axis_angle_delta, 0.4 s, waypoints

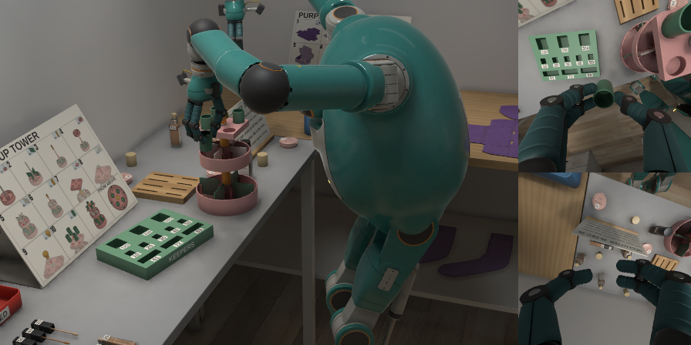R 342 -335 307, -1 0 -100, 5 100 0, 30, tips 0 -24 130, 12 23 131, -12 23 131. L 411 170 256, 5 -4 -100, -71 -71 -1, 22, tips 0 20 145, 12 -19 147, -12 -18 146. Base. Camera 293 1791 914, 0 -91 -42, -100 2 -4

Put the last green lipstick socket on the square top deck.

right position: 0.0 0.0 0.0; rotation: 0.43 -0.90 0.09 0.1; gripper: 2.9; thumb: 0.0 0.0 0.0; index: 0.0 0.0 0.0; middle: 0.0 0.0 0.0
left position: -4.5 -9.4 1.4; rotation: 0.26 0.30 -0.92 7.6; gripper: 0.6; thumb: 0.0 -1.1 -0.4; index: 0.0 1.0 -0.3; middle: 0.0 0.6 -0.2
base: 0.0 0.0 0.0
